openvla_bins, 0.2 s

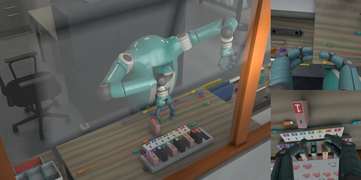R 172 162 1746, 17 92 35, 88 -30 37, 46, tips 0 -32 146, 12 31 147, -12 31 147. L 562 -131 1939, 12 89 44, -84 33 -43, 14, tips 0 16 130, 12 -15 131, -12 -15 131. Base. Camera 1233, -4 -83 -55

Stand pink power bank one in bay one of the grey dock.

101 122 140 124 131 128 94 128 128 128 128 128 128 128 128 128 128 128 128 128 128 128 29 128 128 128 128 128 128 128 128 128 128 128 128
